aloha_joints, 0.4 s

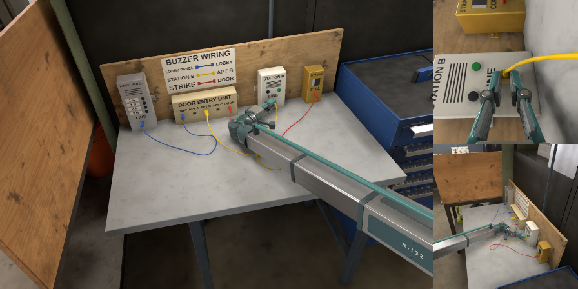R joints -24 80 225 225 -92 -77 11, 1004 182 50, 60 -80 0, 0 0 -100, 12. Torso joints 574. Base. Camera -100 530 824, 76 -6 -65, -16 -98 -9
[-0.418, 1.389, 0.225, 0.225, -1.612, -1.345, 0.185, 0.12, 0.574, 0.000, 0.000, 0.000]

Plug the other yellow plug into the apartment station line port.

[-0.418, 1.389, 0.225, 0.225, -1.614, -1.346, 0.186, 0.27, 0.574, 0.000, 0.000, 0.000]
